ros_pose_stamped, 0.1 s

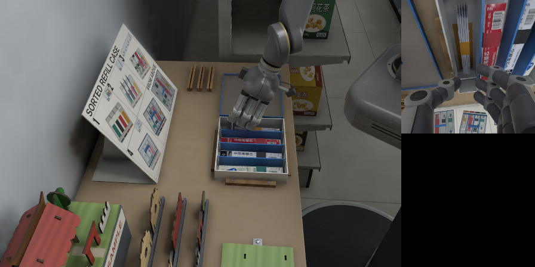R 446 148 76, 25 27 -93, -50 86 12, 26, tips 0 -25 176, 30 23 178, 0 24 178, -30 23 178. Base. Camera -67 861 894, 49 -50 -71, -75 -66 -4
pose: {position: {x: 0.4458, y: 0.1476, z: 0.0758}, orientation: {x: -0.244, y: 0.951, z: 0.101, w: 0.158}}
gripper: {position: 0.0258}
thumb: {thumb_x: 0.0000, thumb_y: -0.0251, thumb_z: 0.1759}
index: {index_x: 0.0303, index_y: 0.0231, index_z: 0.1778}
middle: {middle_x: 0.0000, middle_y: 0.0239, middle_z: 0.1780}
ring: {ring_x: -0.0303, ring_y: 0.0229, ring_z: 0.1781}
base: {forward: 0.0000, left: 0.0000, turn_left: 0.000}

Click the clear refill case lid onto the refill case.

pose: {position: {x: 0.4459, y: 0.1476, z: 0.0807}, orientation: {x: -0.244, y: 0.951, z: 0.101, w: 0.158}}
gripper: {position: 0.0278}
thumb: {thumb_x: 0.0000, thumb_y: -0.0271, thumb_z: 0.1759}
index: {index_x: 0.0303, index_y: 0.0233, index_z: 0.1775}
middle: {middle_x: 0.0000, middle_y: 0.0242, middle_z: 0.1779}
ring: {ring_x: -0.0303, ring_y: 0.0249, ring_z: 0.1781}
base: {forward: -0.0001, left: 0.0000, turn_left: 0.000}
